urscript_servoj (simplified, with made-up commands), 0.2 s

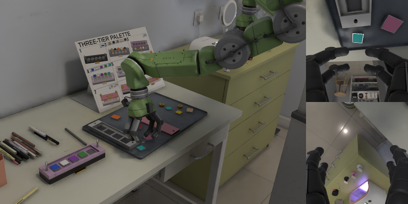R joints 10 -36 91 54 126 140 63, 436 -259 243, 0 0 -100, 60 80 0, 126, tips 18 -74 147, 18 74 147, -18 74 147, -18 -74 147. L joints 35 -38 80 35 28 -110 98, 286 377 54, -26 -3 -97, 11 -99 0, 28, tips 18 21 131, 18 -22 131, -18 -22 131, -18 22 131. Torso joints 796. Base. Camera -502 1012 695, 69 -57 -44, -61 -79 6
right: servoj([0.1753, -0.6271, 1.5912, 0.9373, 2.2024, 2.4445, 1.0993])
right: rq_move(0)
right: set_thumb([0.018, -0.074, 0.147])
right: set_index([0.018, 0.074, 0.147])
right: set_middle([-0.018, 0.074, 0.147])
right: set_ring([-0.018, -0.074, 0.147])
left: servoj([0.6033, -0.6564, 1.4010, 0.6037, 0.4972, -1.9207, 1.7082])
left: rq_move(199)
left: set_thumb([0.018, 0.021, 0.131])
left: set_index([0.018, -0.022, 0.131])
left: set_middle([-0.018, -0.022, 0.131])
left: set_ring([-0.018, 0.022, 0.131])
set_torso([0.796])
set_base([0.000, 0.000, 0.0000])

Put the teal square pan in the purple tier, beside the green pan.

right: servoj([0.1754, -0.6294, 1.5926, 0.9387, 2.2022, 2.4452, 1.0986])
left: servoj([0.5994, -0.6464, 1.3628, 0.6154, 0.4691, -1.8803, 1.6307])
left: set_thumb([0.018, 0.022, 0.131])
